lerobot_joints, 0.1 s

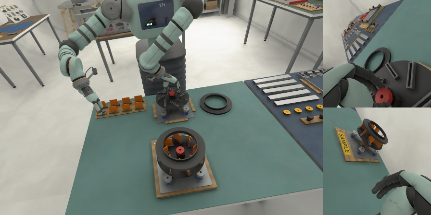R joints 34 62 -25 93 -128 71 155, 529 -334 172, 0 0 -100, 87 49 0, 42, tips 13 12 104, 20 66 105, 6 67 105. L joints 104 4 -116 76 -109 103 -43, 415 3 113, 0 0 -100, -10 -100 0, 21, tips 13 -22 104, 21 -56 105, 6 -56 105. Torso joints 316. Base. Camera 1099 -88 644, -74 3 -67, 13 99 -10
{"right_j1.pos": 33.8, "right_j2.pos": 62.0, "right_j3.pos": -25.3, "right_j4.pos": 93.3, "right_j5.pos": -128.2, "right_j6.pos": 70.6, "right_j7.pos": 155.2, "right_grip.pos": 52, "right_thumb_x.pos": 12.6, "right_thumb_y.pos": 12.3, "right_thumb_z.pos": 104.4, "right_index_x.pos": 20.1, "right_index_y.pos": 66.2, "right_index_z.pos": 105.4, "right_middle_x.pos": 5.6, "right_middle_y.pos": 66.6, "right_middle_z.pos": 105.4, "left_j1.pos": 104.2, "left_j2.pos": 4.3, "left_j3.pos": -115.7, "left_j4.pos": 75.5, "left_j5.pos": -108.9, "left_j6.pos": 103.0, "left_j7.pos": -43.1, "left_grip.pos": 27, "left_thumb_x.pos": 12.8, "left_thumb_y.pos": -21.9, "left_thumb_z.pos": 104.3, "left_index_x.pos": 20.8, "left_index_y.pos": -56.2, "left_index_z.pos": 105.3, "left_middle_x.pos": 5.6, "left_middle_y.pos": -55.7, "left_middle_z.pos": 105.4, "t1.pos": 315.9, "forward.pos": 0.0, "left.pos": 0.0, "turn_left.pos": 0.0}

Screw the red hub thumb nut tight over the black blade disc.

{"right_j1.pos": 33.9, "right_j2.pos": 61.9, "right_j3.pos": -25.4, "right_j4.pos": 93.1, "right_j5.pos": -128.3, "right_j6.pos": 70.6, "right_j7.pos": 155.1, "right_grip.pos": 51, "right_thumb_x.pos": 12.8, "right_thumb_y.pos": 12.4, "right_thumb_z.pos": 104.4, "right_index_x.pos": 19.8, "right_index_y.pos": 66.5, "right_index_z.pos": 105.4, "right_middle_x.pos": 5.5, "right_middle_y.pos": 66.4, "right_middle_z.pos": 105.3, "left_j1.pos": 107.5, "left_j2.pos": 7.1, "left_j3.pos": -117.6, "left_j4.pos": 88.7, "left_j5.pos": -119.6, "left_j6.pos": 92.9, "left_j7.pos": -49.0, "left_grip.pos": 8, "left_thumb_x.pos": 14.1, "left_thumb_y.pos": -40.3, "left_thumb_z.pos": 97.9, "left_index_x.pos": 19.0, "left_index_y.pos": -45.9, "left_index_z.pos": 102.3, "left_middle_x.pos": 5.2, "left_middle_y.pos": -46.7, "left_middle_z.pos": 102.0, "t1.pos": 316.4, "forward.pos": 0.0, "left.pos": -0.1, "turn_left.pos": 0.0}
